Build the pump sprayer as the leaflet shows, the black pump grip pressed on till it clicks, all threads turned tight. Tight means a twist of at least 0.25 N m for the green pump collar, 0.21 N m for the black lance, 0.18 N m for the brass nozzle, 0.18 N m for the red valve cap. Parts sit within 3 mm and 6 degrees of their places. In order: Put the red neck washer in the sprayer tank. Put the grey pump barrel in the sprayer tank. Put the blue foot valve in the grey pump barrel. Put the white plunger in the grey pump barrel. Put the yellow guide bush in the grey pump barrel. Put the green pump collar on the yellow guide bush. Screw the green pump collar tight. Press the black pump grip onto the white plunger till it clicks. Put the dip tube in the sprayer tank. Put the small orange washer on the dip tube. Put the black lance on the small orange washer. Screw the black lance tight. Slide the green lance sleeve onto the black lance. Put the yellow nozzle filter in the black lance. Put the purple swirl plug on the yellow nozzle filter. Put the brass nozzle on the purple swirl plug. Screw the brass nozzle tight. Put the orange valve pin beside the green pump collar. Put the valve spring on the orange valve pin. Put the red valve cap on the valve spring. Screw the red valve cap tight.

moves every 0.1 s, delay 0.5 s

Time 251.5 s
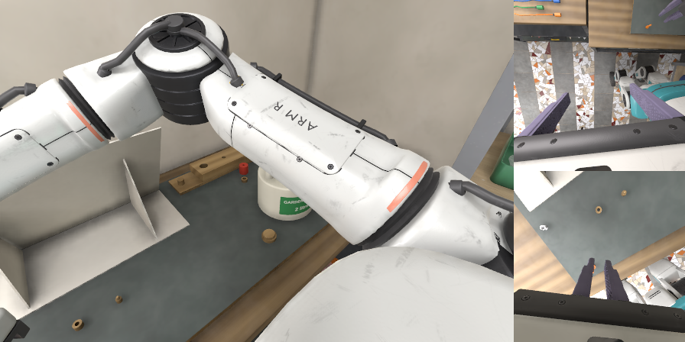C535 R424605271501600500600499505022e481517314 L416536186500600500562500578128e433500120 E449535

R500501500
R500506501500500501500
R501512501
R501515501
R500514500
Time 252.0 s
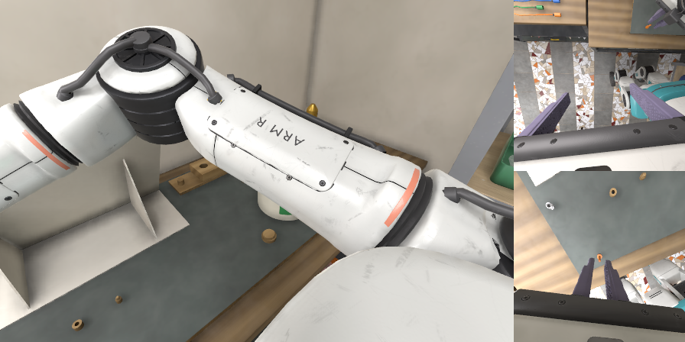C535 R422608264501600500599499512022e477518309 L416536186500600500562500578128e433500120 E449535

R500511500
R500508500
hold
hold
R500500500500501500496
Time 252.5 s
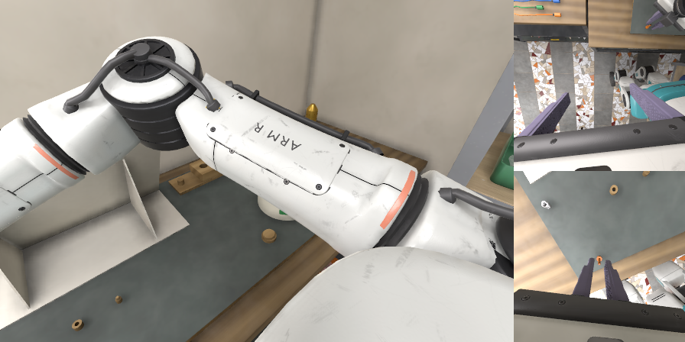C535 R422613264500600500599500512022e477520310 L416536186500600500562500578128e433500120 E449535

hold
hold
hold
R500500500500500500496
hold
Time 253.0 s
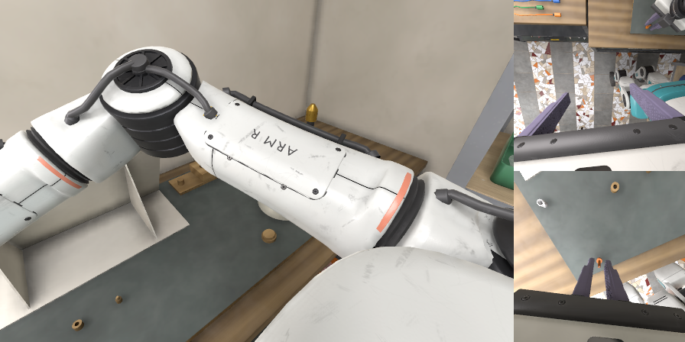C535 R422616264500600500599500512022e476522310 L416536186500600500562500578128e433500120 E449535

R500500500500500500496
hold
R500500500500500500497
hold
R500500500500500500497
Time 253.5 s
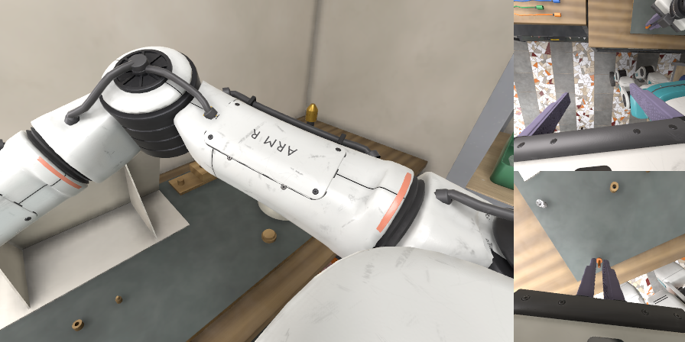C535 R422616264500600500599500512014e476522310 L416536186500600500562500578128e433500120 E449535

hold
R500498500
R500490500500500500506
R501483503
R506483515500504500500
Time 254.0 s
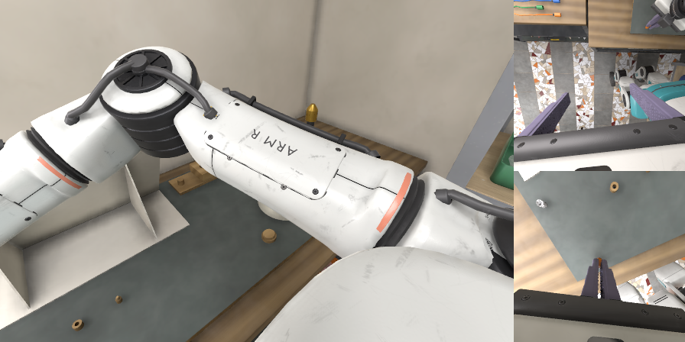C535 R422616264500600500599500512005e476522310 L416536186500600500562500578128e433500120 E449535

R513486529500508500500e518485520
R518486540500511500500e526484527
R522486546500513500500e532485530
R524486548500513499500
R524485549500513499500
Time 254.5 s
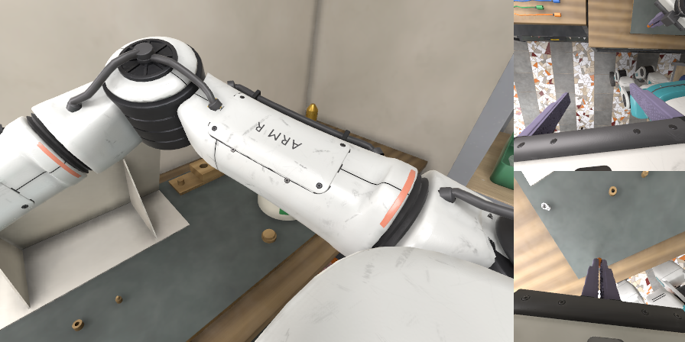C535 R423611265500600500599500511005e477520310 L416536186500600500562500578128e433500120 E449535

R525484548501514499500
R527484547501514499500e540490522
R528485546500514499500e541491519
R528485546500514499500
R529485546501514500500
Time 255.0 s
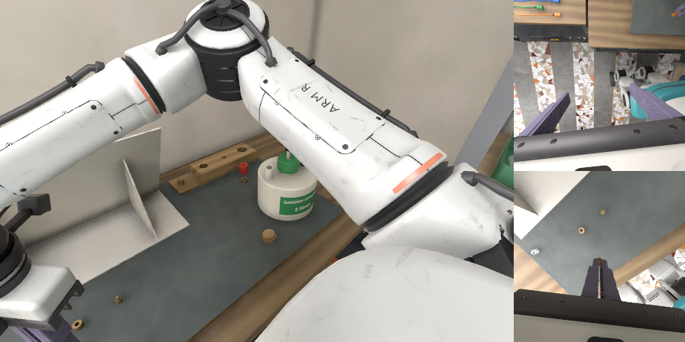C535 R434603288499600499599501489005e492513325 L416536186500600500562500578128e433501120 E449535

R530484545501513500500
R532484544500513499500e542499509
R533485543500514499500e540499506
R533484542501514499500
R534484542501514499500
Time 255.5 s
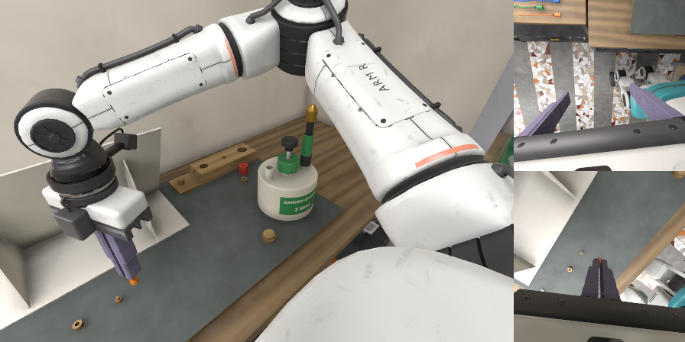C535 R450594316499600500592501460005e520509339 L416536186500600500562500578128e433501120 E449535

R535485541500514499500
R536485540500514500500e535515503
R537484539501514500500
R538485539501514499500
R538485538500513499500
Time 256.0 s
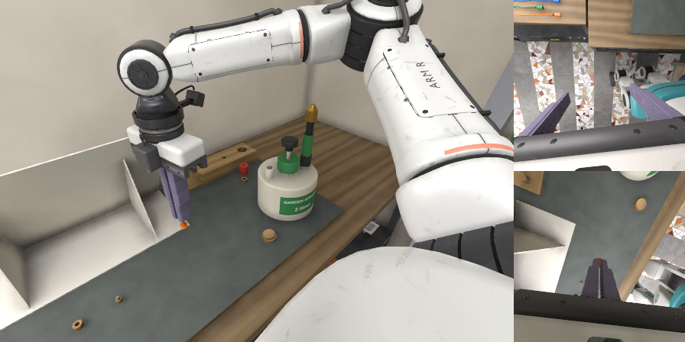C535 R466586337499600500580500440005e539509342 L416536186500600500562500578128e433501120 E449535

R539485537500513499500
R540484536501514499500
R540486535501513499500e519506495
R538491532501512499500e517506495
R534499528500511499500e513509497
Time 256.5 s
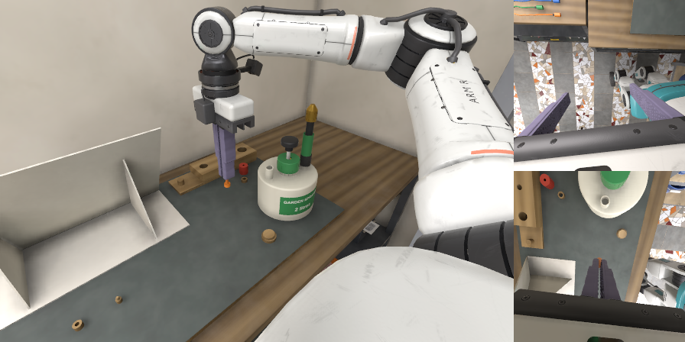C535 R486578359499600500562500421005e558516343 L415536186500600500562500578128e433501120 E449535

R521511517500507499500e508509499
R507519506e506507499
R500513501
R499504499
hold
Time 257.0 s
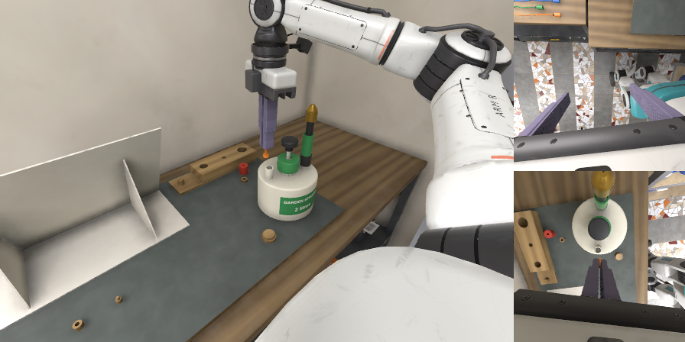C535 R507571377499600500541500409005e570522341 L416537186500600500562500578128e433501120 E449535

hold
R494502497
R489505495
R491506496
R497506498
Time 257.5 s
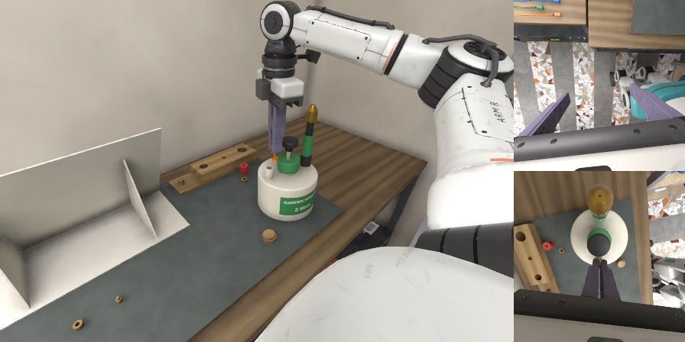C535 R511577380500600500537500407005e573525341 L415537186500600500562500578128e433501120 E449535

R500506500
R500507500
R500507500
R500507500
R500507500
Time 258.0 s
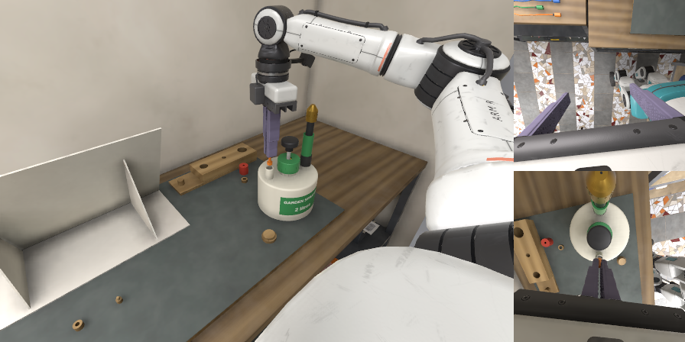C535 R508579379500600500537500407005e572524341 L416537186500600500562500578128e433501120 E449535

R500507500
R500504500
hold
R500500500
hold
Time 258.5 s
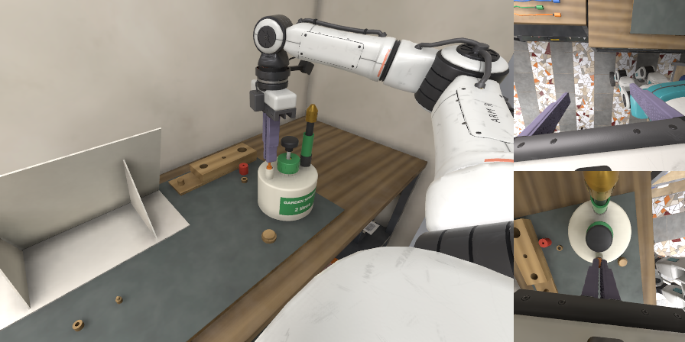C535 R508583379500600500537500407005e572526341 L416537186500600500562500578128e433501120 E449535

R500500500500500500510
R500500500500500500508
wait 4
R500498500
R500489500
R498480498500499500500
R486484489501492500500
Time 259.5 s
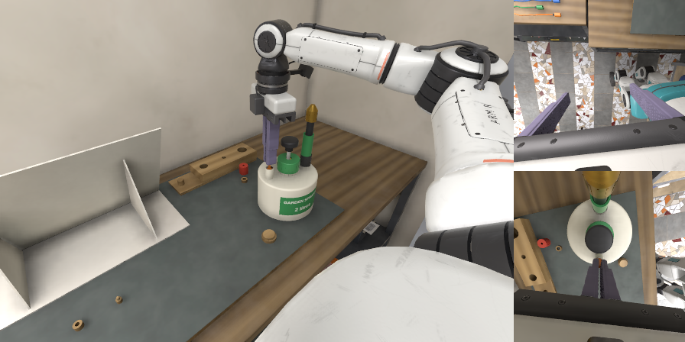C535 R508584379500600500537500407009e572526341 L416537186500600500562500578128e433501120 E449535

R472494479501484499500
R462504471501477498500
R457511467501474498515
R455514465501473499500
R455514465501473499500e466487504
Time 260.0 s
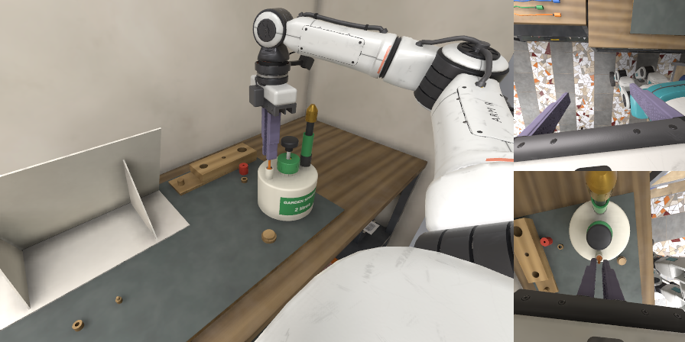C535 R507579378500600500539500408013e572525341 L415537186500600500562500578128e433501120 E449535

R455514465501473499500e463486502
R454514465501473500500e460490501
R454515465501473500500e459494500
R454515465501473500500e457496498
R454514466501473500500e456498496
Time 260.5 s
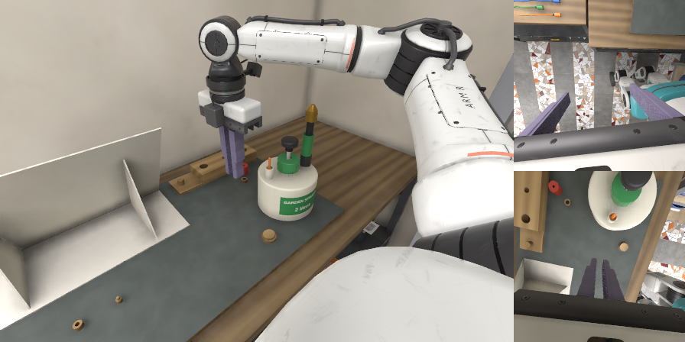C535 R485583361502600503575500434023e559519344 L416537186500600500562500578128e433501120 E449535

R454514466501473501500e455500493
R454514465501473501500e455503491
R454514465502473501500e455504488
R454514466502474501500e456505485
R454514465502474502500e456508482
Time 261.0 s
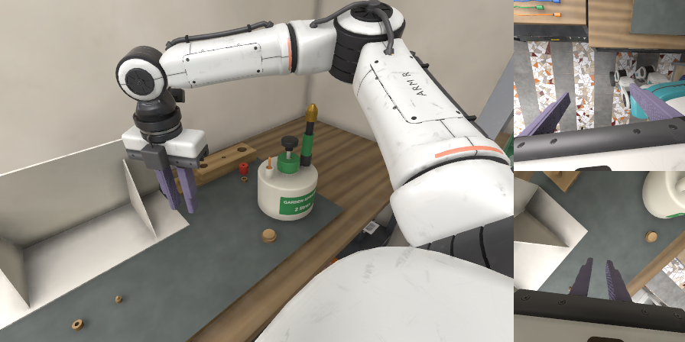C535 R461590342502600507598500480028e536514344 L416536186500600500562500578128e433500120 E449535

R454514465501473502500e458510480
R454514465501473502500
R454514465501473502500
R454514465502473502500
R453514465502473502500e465517469
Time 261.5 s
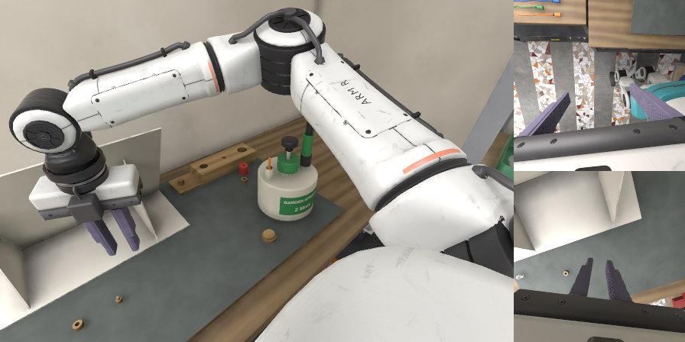C535 R436598323497599510595499530028e510515338 L416537186500600500562500578128e433500120 E449535

R454514465501473502500e467517466
R455513466501474502500
R458513468501476503500
R466511475501481503500
R476507483501486502500
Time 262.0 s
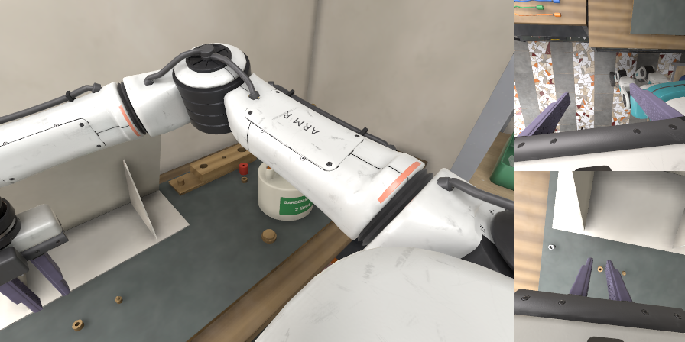C535 R410606304490599509568500573028e488523325 L416536186500600500562500578128e433500120 E449535

R488503492500493501500
R496501498500498501500
hold
hold
hold
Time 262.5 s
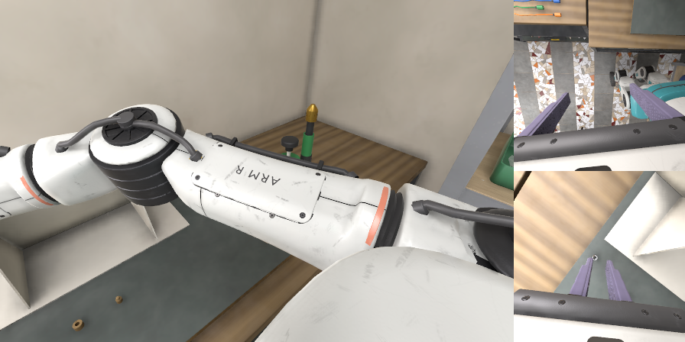C535 R388613286484599505529500596028e470536303 L416536186500600500562500578128e433500120 E449535

hold
R500506501
R499512501
R499514501
R500513500
R500510500
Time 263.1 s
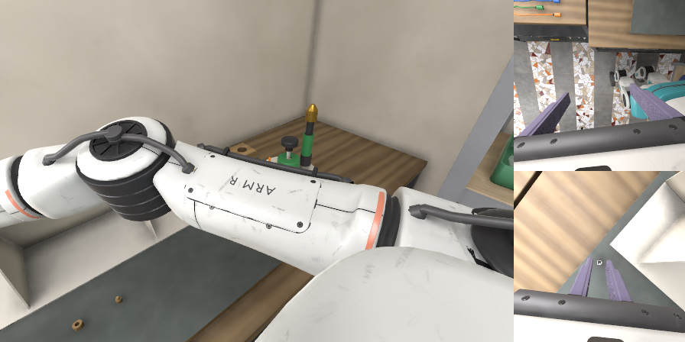C535 R387613285483598504527500596028e470536302 L416536186500600500562500578128e433500120 E449535

R500508500500500500496
hold
R500501500
hold
hold
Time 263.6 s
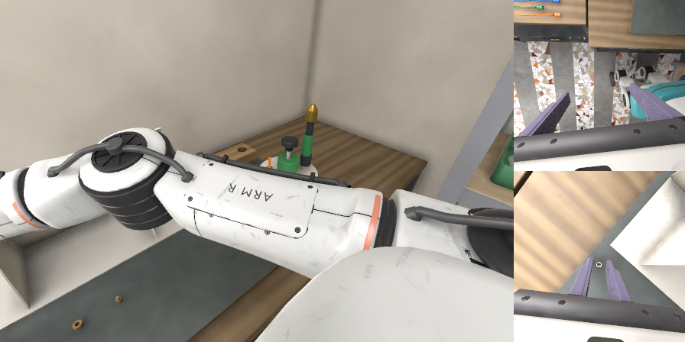C535 R387619286483598504527500596028e470539301 L416536186500600500562500578128e433501120 E449535

R500500500500500500496
hold
R500500500500500500496
hold
R500500500500500500496
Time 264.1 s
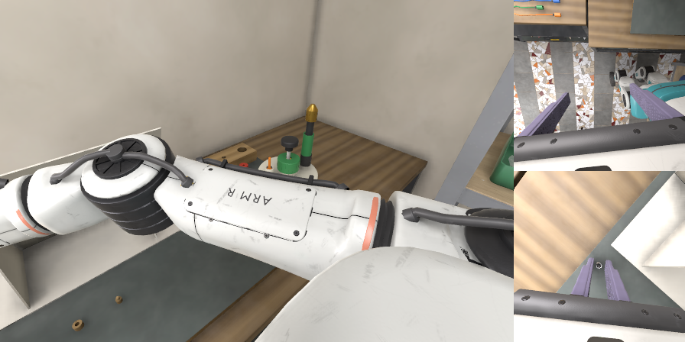C535 R387621286483598504527500596024e470541301 L416536186500600500562500578128e433501120 E449535

hold
R500500500500500500497
hold
hold
R500498500
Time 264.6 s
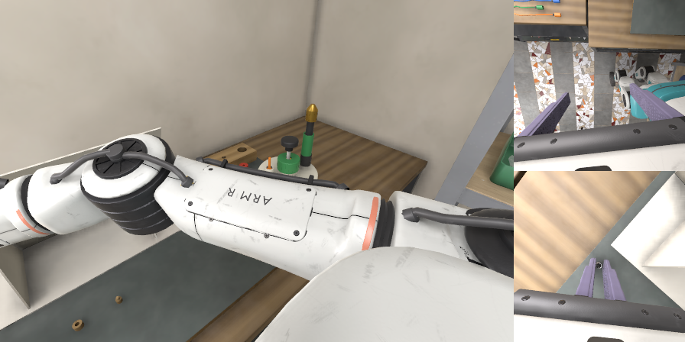C535 R387621286483598504527500596016e470541301 L416536186500600500562500578128e433500120 E449535

R500490500e500492500
R503482502e502486505
R515482512500503500500e511481522
R528485522500505500500
R538486531500507500500
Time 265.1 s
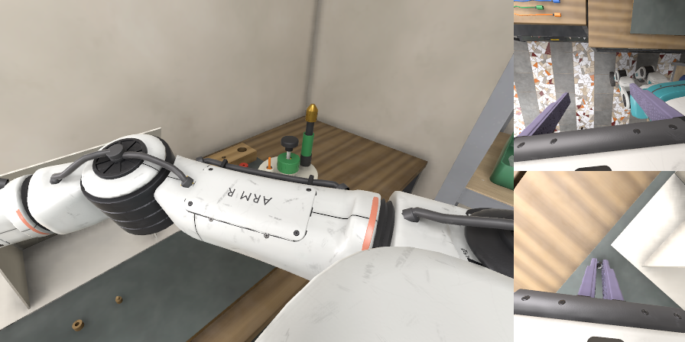C535 R387621286483598504527500596011e470541301 L416536186500600500562500578128e433500120 E449535

R544485534500508500500
R546484536500509499500e539477540
R546484536499509499500
R546484536499509499500
R546484536500508499500
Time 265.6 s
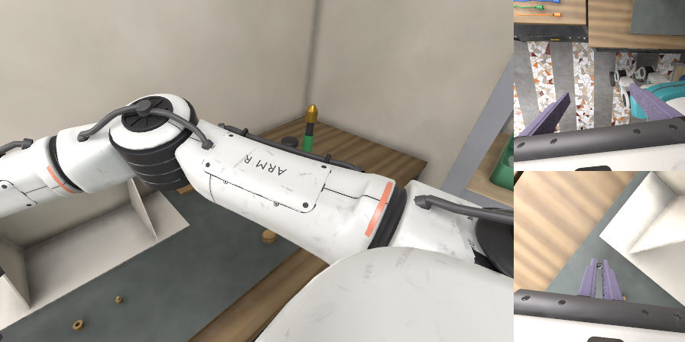C535 R395613292483598506532500595011e474533310 L415537186500600500562500578128e433501120 E449535

R546484536500508499500e545487524
R546484536500509499500e547487520
R547484536500509499500e550491518
R547485536500509499500e549496515
R546485536500509499500e549498511
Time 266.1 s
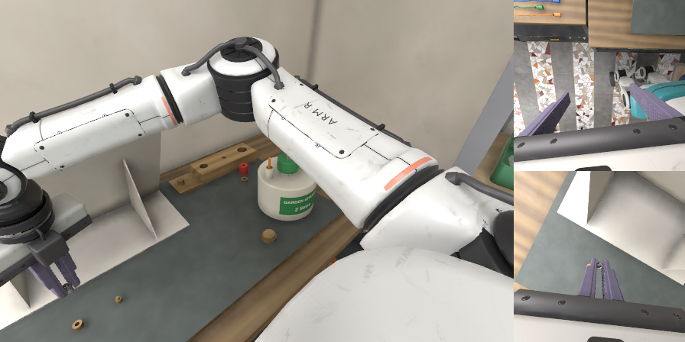C535 R420604311484598508547501588011e496523332 L416536186500600500562500578128e433501120 E449535

R546484536500509498500e549500508
R546484536500508499500e549502505
R546484536500508499500e548504502
R546484536500509499500e546507499
R546484536500509499500e543509497
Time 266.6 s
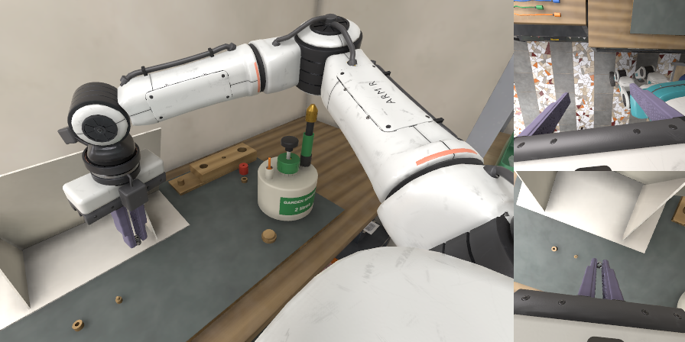C535 R445595331485598510560501580011e523517343 L416537186500600500562500578128e433501120 E449535

R546484536500509499500
R546484536501509499500
R545484536501508499500
R545484536500508499500
R544485535500509499500
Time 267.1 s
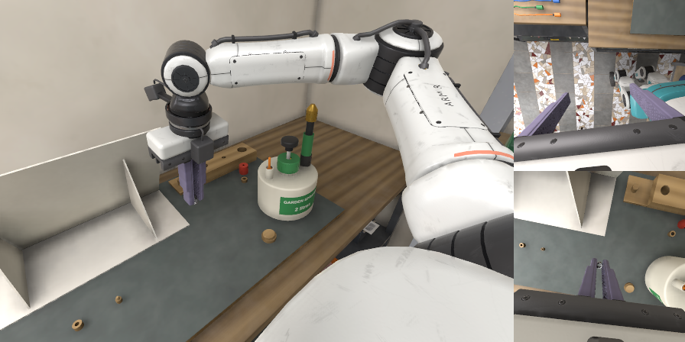C535 R470586350487598512572501569011e551519346 L416536186500600500562500578128e433501120 E449535

R542486533501508499500
R534490526501506499500
R524494519500505499500
R512498510
hold
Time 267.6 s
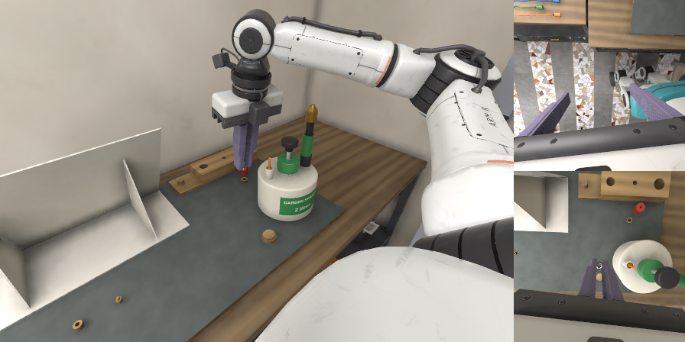C535 R494578369489598514582501557011e571527342 L415537186500600500562500578128e433501120 E449535

hold
R500500500
hold
R500503500
R499506499
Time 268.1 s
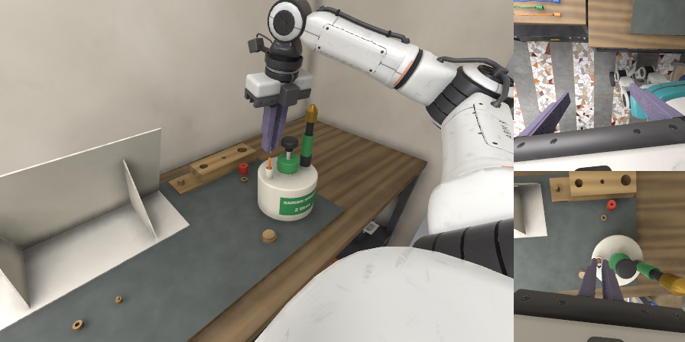C535 R508575379491599514587501549011e578532339 L416537186500600500562500578128e433501120 E449535

R500507499
R500506499
R500506500
R500506500
R500506500
R500507500
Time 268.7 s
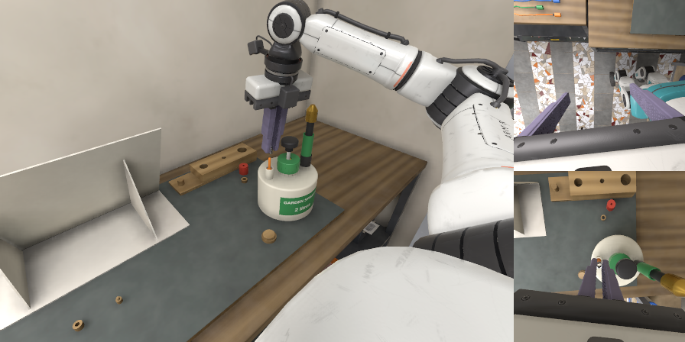C535 R508576379492599515587500549011e578533339 L416537186500600500562500578128e433501120 E449535

R500510500
R501513500
R501513500
R500510500
R500508500
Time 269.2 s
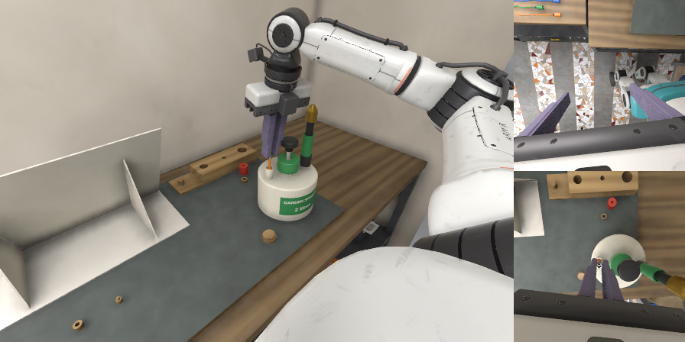C535 R508579379492599515587500549011e579533339 L416537186500600500562500578128e433501120 E449535

R500507500
R500505500
hold
hold
R500500500500500500508
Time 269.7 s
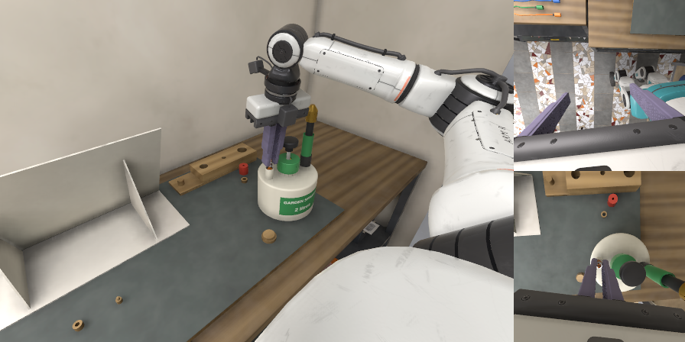C535 R508585379492599515587500549011e580535339 L416537186500600500562500578128e433501120 E449535

hold
hold
hold
R500498500
R500490500
R499481500
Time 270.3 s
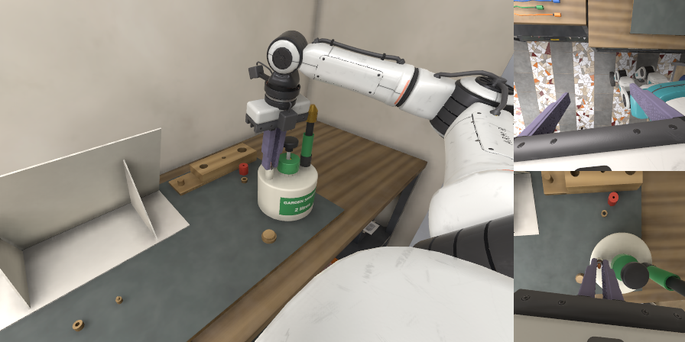C535 R508587379492599515587500549011e580536338 L416537186500600500562500578128e433501120 E449535

R500476500
R500474501e495489501
R497470507
R493471515500499500500
R487491527500497500500
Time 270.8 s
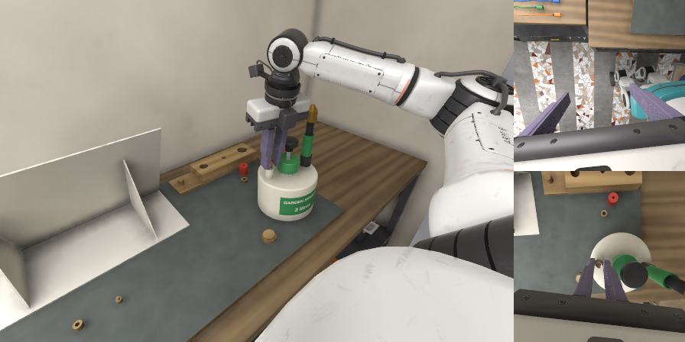C535 R508585379491599515587500549019e580535338 L416537186500600500562500578128e433501120 E449535

R484515537501497500527
R484531539501497500500
R485538536501497500500
R485540534501497500500
R485540534501497500500e472502508
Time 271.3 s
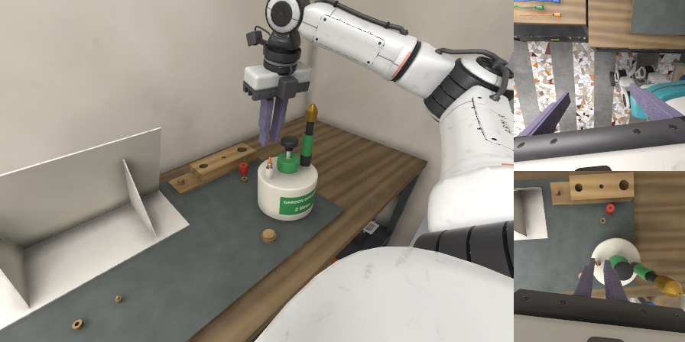C535 R506570382491599515587500550019e575528340 L416536186500600500562500578128e433500120 E449535

R486540534501497500500e468505508
R486540534501497501500e465509507
R486538532501497501500
R487535530
R490528524502498500500
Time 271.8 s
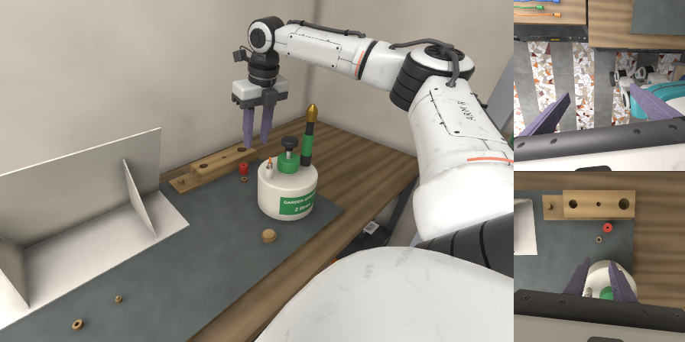C535 R498585401491599514584500555047e562527345 L416536186500600500562500578128e433500120 E449535

R493520517
R497511509
R499504503
hold
R500500500500500500500
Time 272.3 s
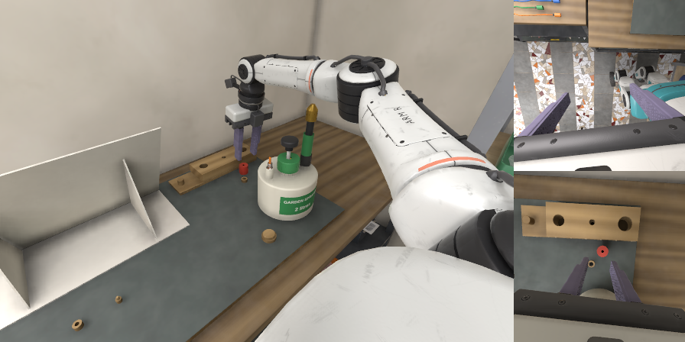C535 R490605419490599513581501559046e541532349 L416536186500600500562500578128e433500120 E449535

hold
hold
R500506500
R500513500
R500515500
R500513501
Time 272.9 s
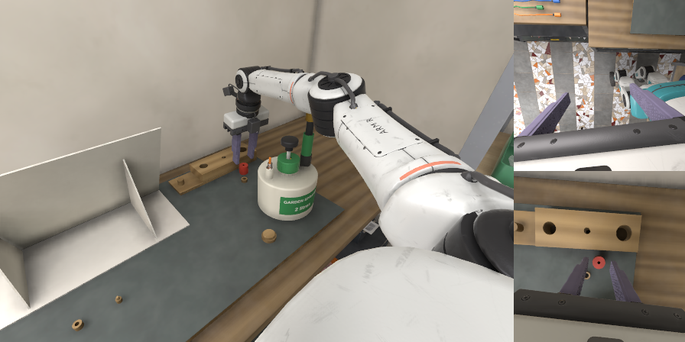C535 R489610423489598514580500560046e533537349 L416536186500600500562500578128e433500120 E449535

R500510500
R500508500
hold
R500501500500500500460
R500500500500500500460
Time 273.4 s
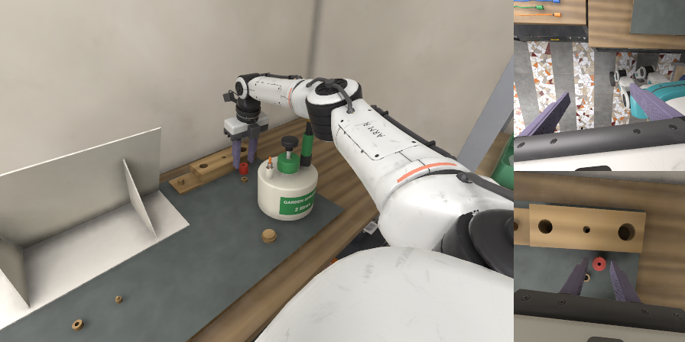C535 R489615423490598514580500560046e533539349 L416536186500600500562500578128e433500120 E449535

R500500500500500500460
hold
R500500500500500500460
R500500500500500500490
R500499500500500500490
R500491500500500500490
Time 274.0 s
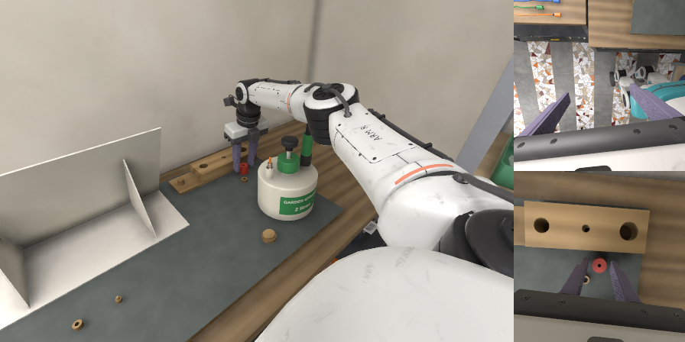C535 R489618423490598514580500560046e532541349 L416536186500600500562500578128e433500120 E449535

R501481498500498500500
R504473490500489500500
R508470479499479500500e537479500
R512466471499471500500e543478498
R513463467499467500500
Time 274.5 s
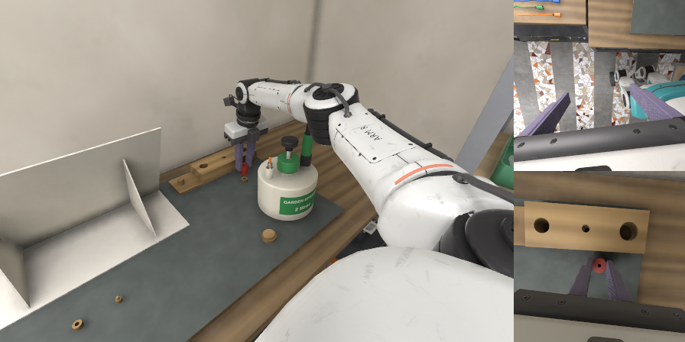C535 R489618423490598514580500560029e532541349 L416536186500600500562500578128e433500120 E449535

R513462465499466500500
R514463465499466500500
R514465465499466500500
R514466466499465499500
R514467466499465499500
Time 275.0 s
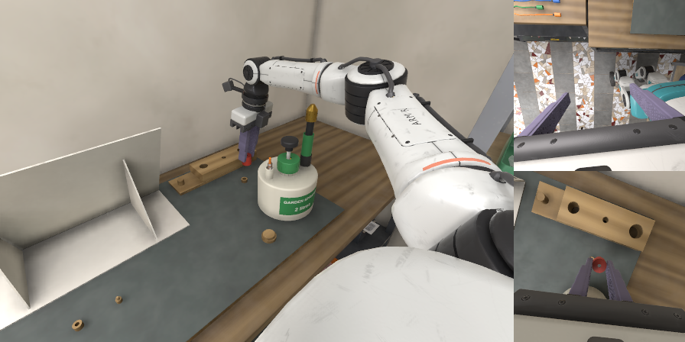C535 R492602414485598510555500583029e546532348 L415536186500600500562500578128e433500120 E449535

R514468465499466500500
R514473466499467500500e513497495
R513480469499469499500e511497495
R510489476499476499500
R507496484499483500500
